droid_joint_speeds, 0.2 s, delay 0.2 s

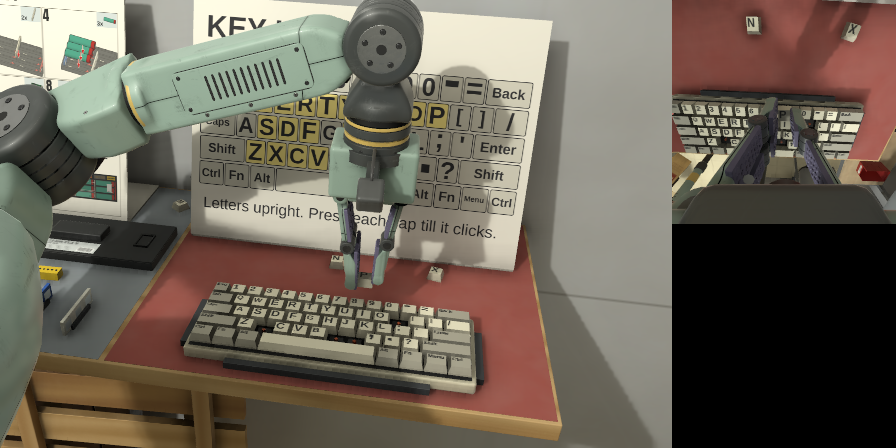R joints 4 115 70 90 65 108 88, 513 -390 70, 2 1 -100, -16 -99 -1, 14. Torso joints 618. Camera -89 -306 474, 86 -7 -50, -6 -100 4

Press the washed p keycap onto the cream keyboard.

[0.13, -0.04, 0.07, 0.02, 0.01, -0.07, -0.09, 1.00, 0.000]
